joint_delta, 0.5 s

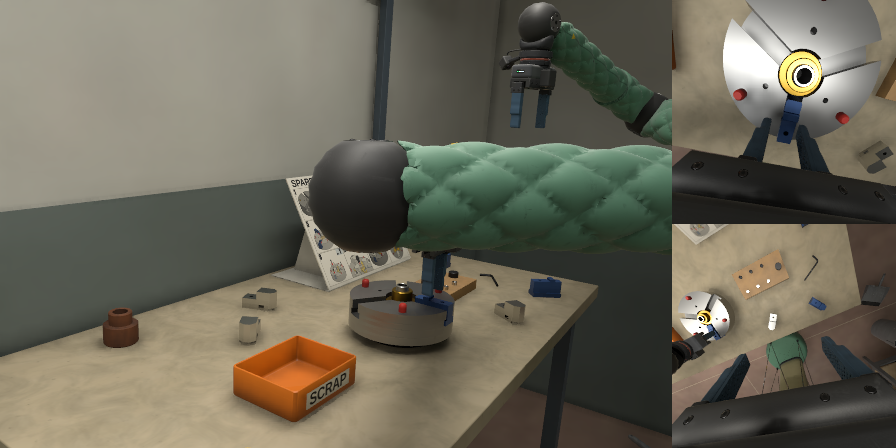R joints 103 53 -73 120 -68 110 -97, 603 -225 434, -1 0 -100, -19 -98 1, 100. L joints 89 42 -94 120 87 -86 78, 647 101 120, 0 0 -100, 1 -100 0, 36. Torso joints 678. Base. Camera 208 1048 451, 57 -80 -21, -81 -59 5

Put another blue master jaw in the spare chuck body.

R494610366578420390947470 L526631513521531480389500 T501 B500500500
